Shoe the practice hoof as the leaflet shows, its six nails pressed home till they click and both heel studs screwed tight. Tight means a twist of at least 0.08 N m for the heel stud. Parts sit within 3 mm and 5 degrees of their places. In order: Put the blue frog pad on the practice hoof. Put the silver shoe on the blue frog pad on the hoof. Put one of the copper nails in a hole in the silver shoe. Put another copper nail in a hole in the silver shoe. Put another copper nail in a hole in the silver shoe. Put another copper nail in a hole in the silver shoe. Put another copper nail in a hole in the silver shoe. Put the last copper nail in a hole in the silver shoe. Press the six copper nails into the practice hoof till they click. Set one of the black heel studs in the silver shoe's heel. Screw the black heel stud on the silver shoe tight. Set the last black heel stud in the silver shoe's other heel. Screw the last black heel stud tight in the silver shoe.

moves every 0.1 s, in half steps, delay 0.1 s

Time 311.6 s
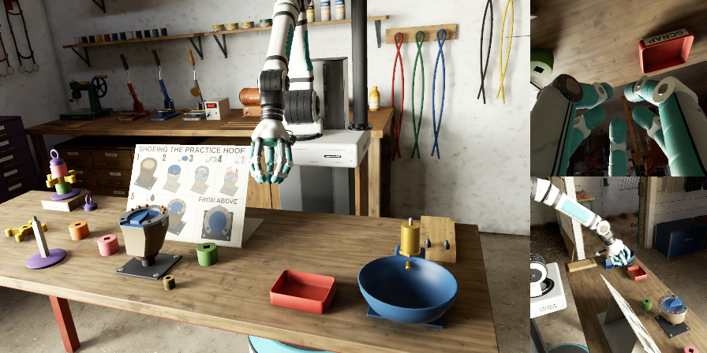C519 R498588507489589455508456411030t500477646i522494647m514519646r486518646l478493647e523475617

R626504484504426519500
R626506484503426518500
R626510484501426519500
R626512484500428517500
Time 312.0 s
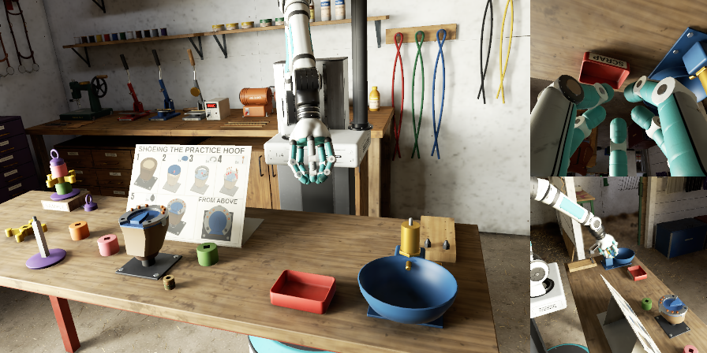C519 R526589503500589455560464429028t500478646i521494647m513518646r487518646l479493647e524475615

R628516483503428518500
R626518484507430520500
R624522480518432522500
R619528481532434524500
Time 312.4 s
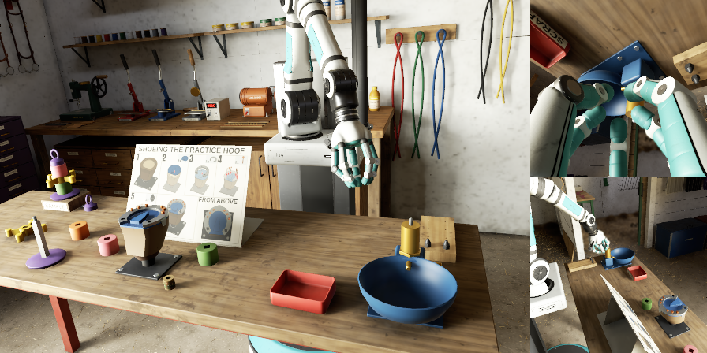C519 R554592500510591460593477470028t500478646i521494647m513518646r487518646l479493647e527476605

R614536480539438524500
R608544482540442521500
R597554485533448518500
R581566489521456512500
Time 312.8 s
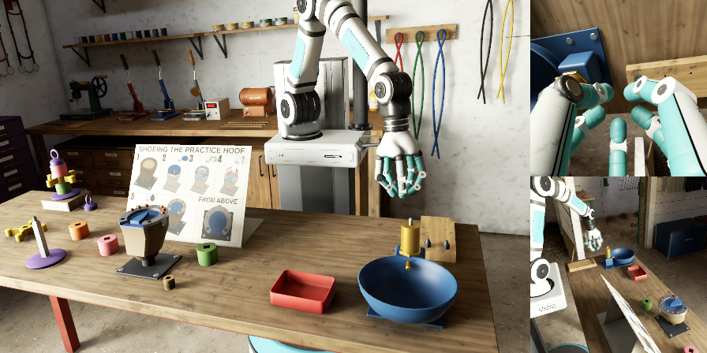C519 R579600496505599489599497514028t500478646i521494647m513518646r487518646l479493647e540484582

R560570494511468505500
R532558500503482500500
R511540502
R501516502499498498500
